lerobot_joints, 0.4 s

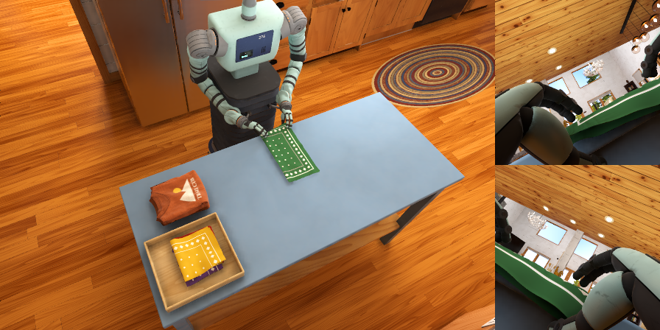R joints -26 0 -23 107 -35 19 30, 349 -62 833, 74 43 -52, 57 0 82, 56, tips 12 5 105, 18 73 105, 3 73 105. L joints -10 25 -45 109 -104 -34 143, 347 65 832, 73 -44 -52, -58 1 -82, 56, tips 12 -5 104, 18 -73 105, 4 -73 105. Torso joints 280. Base. Camera 1237 -628 2098, -50 27 -82, 44 90 3
{"right_j1.pos": -26.0, "right_j2.pos": -0.3, "right_j3.pos": -22.9, "right_j4.pos": 107.4, "right_j5.pos": -34.6, "right_j6.pos": 19.1, "right_j7.pos": 29.9, "right_grip.pos": 69, "right_thumb_x.pos": 12.4, "right_thumb_y.pos": 4.9, "right_thumb_z.pos": 104.6, "right_index_x.pos": 17.6, "right_index_y.pos": 73.4, "right_index_z.pos": 105.1, "right_middle_x.pos": 3.4, "right_middle_y.pos": 73.4, "right_middle_z.pos": 105.1, "left_j1.pos": -10.4, "left_j2.pos": 25.4, "left_j3.pos": -45.4, "left_j4.pos": 108.7, "left_j5.pos": -103.6, "left_j6.pos": -33.7, "left_j7.pos": 143.5, "left_grip.pos": 69, "left_thumb_x.pos": 12.2, "left_thumb_y.pos": -4.7, "left_thumb_z.pos": 104.0, "left_index_x.pos": 18.0, "left_index_y.pos": -73.4, "left_index_z.pos": 105.3, "left_middle_x.pos": 3.7, "left_middle_y.pos": -73.1, "left_middle_z.pos": 105.2, "t1.pos": 280.1, "forward.pos": 0.0, "left.pos": 0.0, "turn_left.pos": 0.0}

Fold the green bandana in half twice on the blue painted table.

{"right_j1.pos": -25.4, "right_j2.pos": 0.1, "right_j3.pos": -22.4, "right_j4.pos": 107.2, "right_j5.pos": -34.3, "right_j6.pos": 19.0, "right_j7.pos": 30.4, "right_grip.pos": 69, "right_thumb_x.pos": 12.4, "right_thumb_y.pos": 4.9, "right_thumb_z.pos": 104.6, "right_index_x.pos": 17.5, "right_index_y.pos": 73.6, "right_index_z.pos": 105.1, "right_middle_x.pos": 2.9, "right_middle_y.pos": 73.3, "right_middle_z.pos": 105.1, "left_j1.pos": -10.0, "left_j2.pos": 25.4, "left_j3.pos": -45.0, "left_j4.pos": 108.5, "left_j5.pos": -103.3, "left_j6.pos": -33.3, "left_j7.pos": 143.3, "left_grip.pos": 69, "left_thumb_x.pos": 12.3, "left_thumb_y.pos": -4.8, "left_thumb_z.pos": 104.0, "left_index_x.pos": 18.0, "left_index_y.pos": -73.6, "left_index_z.pos": 105.3, "left_middle_x.pos": 3.8, "left_middle_y.pos": -73.2, "left_middle_z.pos": 105.3, "t1.pos": 280.1, "forward.pos": 0.0, "left.pos": -0.2, "turn_left.pos": 0.0}
